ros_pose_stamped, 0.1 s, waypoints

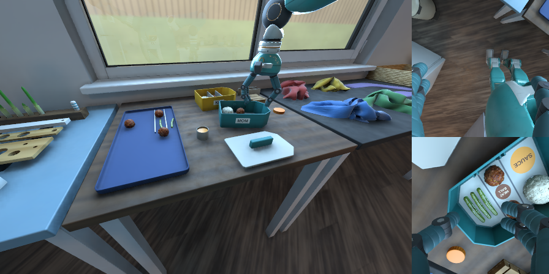R 369 -535 86, -1 1 -100, 98 20 -1, 52, tips 0 -35 146, 12 34 146, -12 34 147. L 298 239 424, 0 0 -100, 0 -100 0, 126, tips 0 75 145, 12 -74 147, -12 -74 147. Base. Head -46 36. Camera 169 -63 266, 57 -58 -58, -72 -70 0
right_pose: {position: {x: 0.3688, y: -0.5349, z: 0.0856}, orientation: {x: -0.633, y: -0.774, z: 0.000, w: 0.006}}
right_gripper: {position: 0.0523}
right_thumb: {thumb_x: 0.0000, thumb_y: -0.0353, thumb_z: 0.1456}
right_index: {index_x: 0.0115, index_y: 0.0340, index_z: 0.1464}
right_middle: {middle_x: -0.0115, middle_y: 0.0340, middle_z: 0.1469}
left_pose: {position: {x: 0.2981, y: 0.2391, z: 0.4243}, orientation: {x: -1.000, y: 0.000, z: -0.001, w: 0.000}}
left_gripper: {position: 0.1261}
left_thumb: {thumb_x: 0.0000, thumb_y: 0.0751, thumb_z: 0.1454}
left_index: {index_x: 0.0115, index_y: -0.0741, index_z: 0.1465}
left_middle: {middle_x: -0.0115, middle_y: -0.0741, middle_z: 0.1465}
base: {forward: 0.0000, left: 0.0000, turn_left: 0.000}
head: {pan: -0.799, tilt: 0.622}

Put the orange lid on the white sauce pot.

right_pose: {position: {x: 0.3530, y: -0.5878, z: 0.0852}, orientation: {x: -0.767, y: -0.642, z: -0.001, w: 0.005}}
right_gripper: {position: 0.0538}
right_thumb: {thumb_x: 0.0000, thumb_y: -0.0361, thumb_z: 0.1456}
right_index: {index_x: 0.0115, index_y: 0.0348, index_z: 0.1463}
right_middle: {middle_x: -0.0115, middle_y: 0.0349, middle_z: 0.1468}
left_pose: {position: {x: 0.2982, y: 0.2390, z: 0.4243}, orientation: {x: -1.000, y: 0.000, z: 0.000, w: -0.001}}
base: {forward: 0.0003, left: -0.0002, turn_left: 0.000}
head: {pan: -0.793, tilt: 0.622}
